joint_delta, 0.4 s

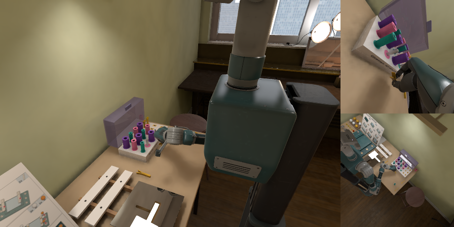R joints -16 23 -17 128 -36 -85 36, 383 -270 55, 3 -49 -87, 92 -32 22, 0, tips 15 36 125, 16 55 126, 6 44 66, -10 41 59, -21 41 53. Torso joints 756. Base. Camera 66 455 687, 31 -81 -49, -94 -35 -1

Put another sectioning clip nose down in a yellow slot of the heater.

R483483607514550547602500t501507498i501492498m500500501r500500500l500500500 B500500500
